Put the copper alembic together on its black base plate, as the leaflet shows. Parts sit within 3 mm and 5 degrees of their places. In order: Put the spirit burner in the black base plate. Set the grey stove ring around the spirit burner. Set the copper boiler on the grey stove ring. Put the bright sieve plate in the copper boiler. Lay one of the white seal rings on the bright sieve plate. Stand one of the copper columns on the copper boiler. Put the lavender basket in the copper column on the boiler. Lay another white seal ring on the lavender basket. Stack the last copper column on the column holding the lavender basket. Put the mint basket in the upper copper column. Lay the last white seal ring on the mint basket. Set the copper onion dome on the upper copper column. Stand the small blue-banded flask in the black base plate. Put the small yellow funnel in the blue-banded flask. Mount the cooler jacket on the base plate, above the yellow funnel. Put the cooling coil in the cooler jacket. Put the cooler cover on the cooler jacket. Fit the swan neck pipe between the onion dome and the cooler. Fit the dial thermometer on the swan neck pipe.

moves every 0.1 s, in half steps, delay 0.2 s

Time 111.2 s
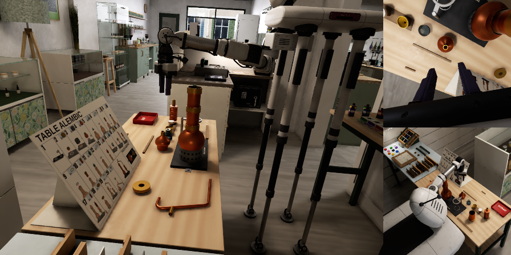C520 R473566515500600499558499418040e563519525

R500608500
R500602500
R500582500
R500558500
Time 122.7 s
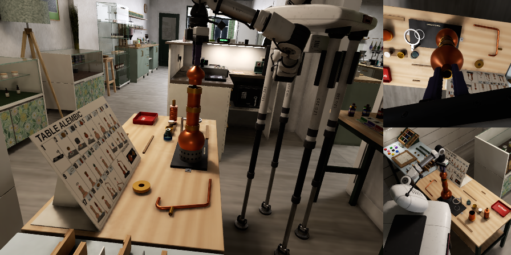C520 R505527491500600500526499404018e590498483

R500522500
R500520500500500500517
R500512500
hold
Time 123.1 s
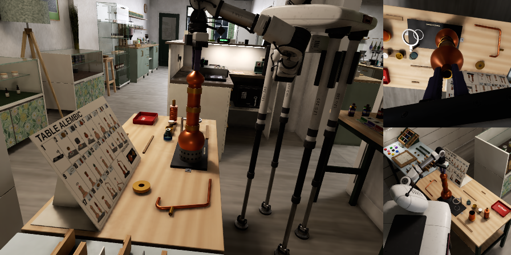C520 R505531491500600500526499404018e591500482

R500502500
hold
hold
hold
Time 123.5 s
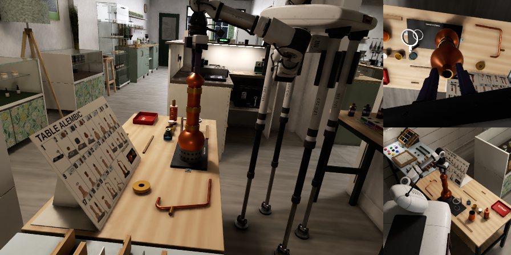C520 R505532491500600499526499404035e591500482

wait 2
R500478500
R500456503500500500511
R491438519496498508500e499462518
R483440537492494516500
R474472556489490525500
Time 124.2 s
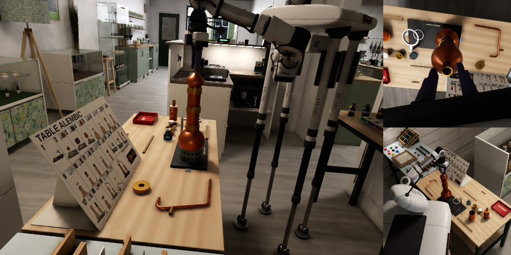C520 R504527491500600499526499404035e590496484

R469514567487488529500
R466544572485488533500e507530483
R464550573485488533500e497536482
R464552573485488533500e489532488
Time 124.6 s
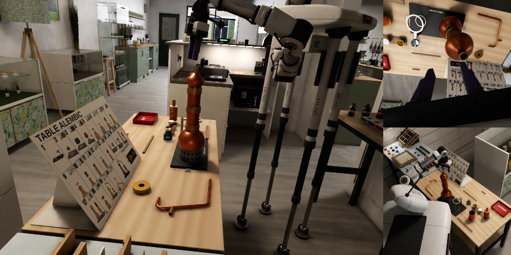C520 R499524502483598490533497406046e593495484

R467552574485488533500e478532494
R466552576485488533500e468534496
R465552575486486535500e460520507
R467556574485486533500e455506516
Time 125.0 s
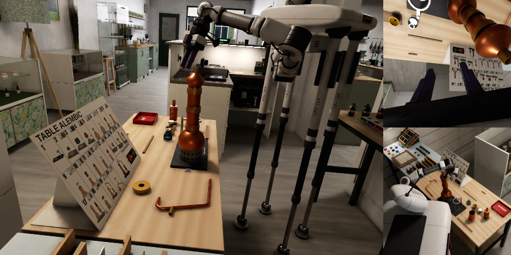C520 R493534517462590478542495409046e589502482

R469564572485488533500
R471574568485490531500
R473584562488490528500
R479594552489490523500
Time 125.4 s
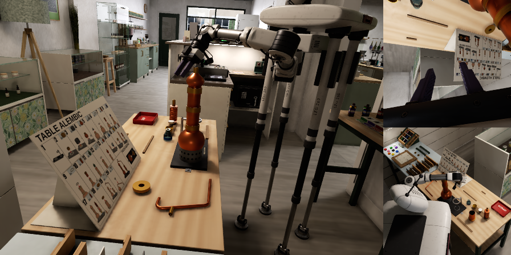C520 R486546532446576465551497414046e578503486

R483600542491492519500e431546528
R488606531495496514500e444552521
R492610520497498510500e452546522
R497614510
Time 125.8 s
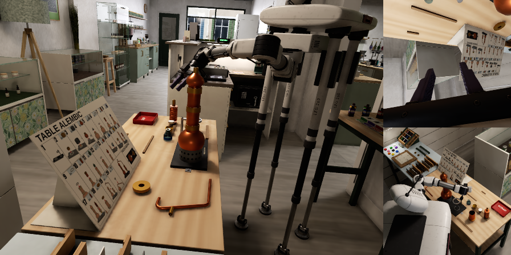C520 R482568542437563456557499418046e565511492

R500614503
R500614500
R502608499
R501588502
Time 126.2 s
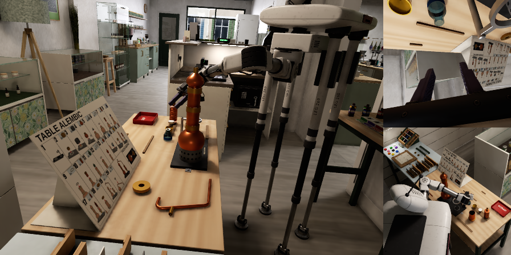C520 R482588543436562455557500418046e558521495

R501560502
R500530500
hold
hold
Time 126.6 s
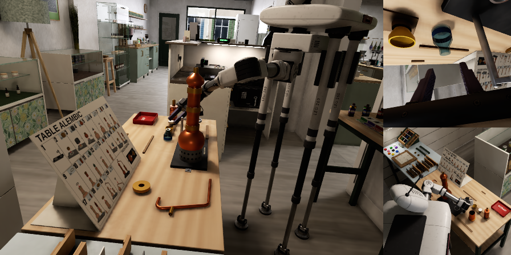C520 R482604543436562455557499418046e555529496

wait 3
R501500502
hold
R500500503
hold
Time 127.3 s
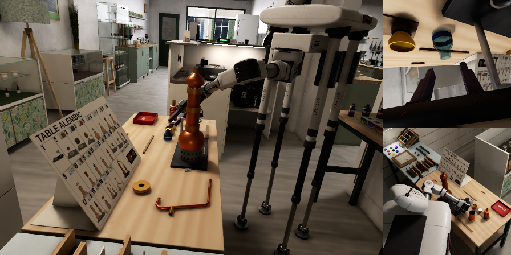C520 R482604543436562455557499418046e555529496

hold
R500500500500498500500
R499502498
R494510495
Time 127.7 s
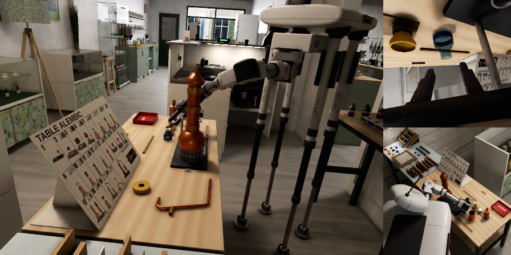C520 R482604544436562455557499418046e555529496

R489520488
R484530485
R481536484
R483534487
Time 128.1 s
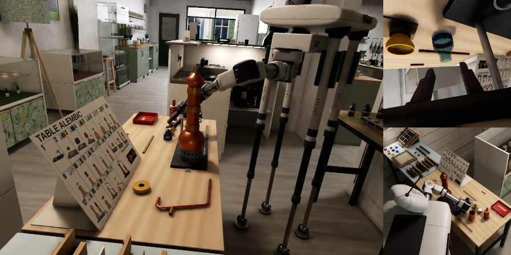C520 R479609541436562454558499418046e555531496

R489526491e502522499
R492512496
hold
R500500500
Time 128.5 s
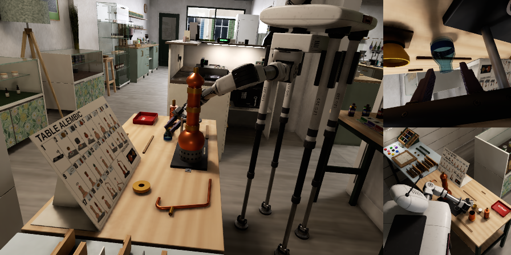C520 R477613540436562454558499418046e555535497

R500500500500500500473
hold
hold
hold
hold
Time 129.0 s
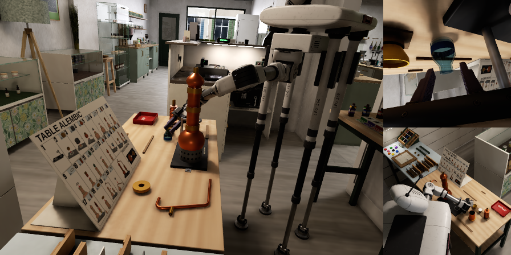C520 R477613540436562454558500418029e555535497

R500502500
hold
R500502500500500500495
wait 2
R500480500
R502458503
R514432519
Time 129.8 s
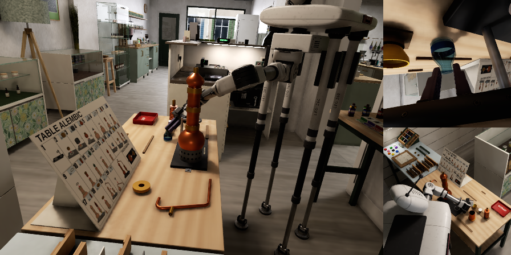C520 R477613540436562454558499418023e555535497

R531428536
R552450558
R569482568
R588504550
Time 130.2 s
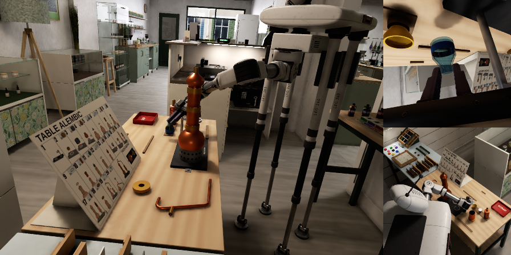C520 R481601545436562454558500418023e555527497

R600510519e500482500
R602510480e524470478
R594512459e536474469
R566524462
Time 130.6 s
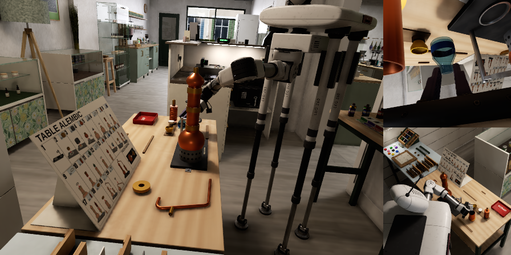C520 R499601552436561455557500418023e554525498

R538530477
R514524492
hold
hold
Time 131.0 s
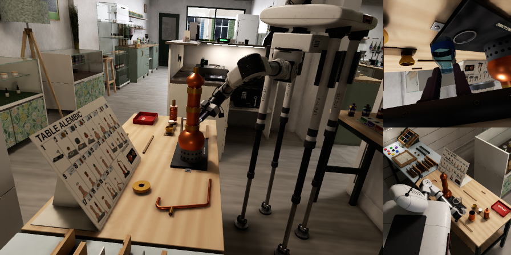C520 R511606546436562454558499418023e558526494

hold
R499504488
R498508477
R497510465
